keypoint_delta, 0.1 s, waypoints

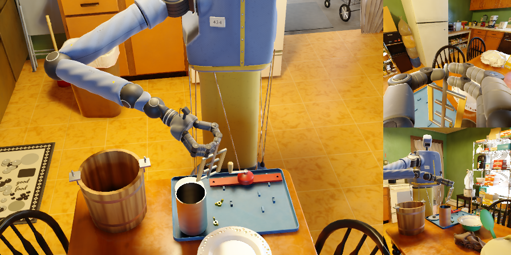R 29 1038 1175, 80 27 -53, -57 7 -82, 4, tips 0 -15 159, 15 11 160, -15 11 160. Base. Camera 1436, -3 63 78, 100 5 0

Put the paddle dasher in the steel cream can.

R483505519460477438457475453t500516490i500487493m500487492 B500501500
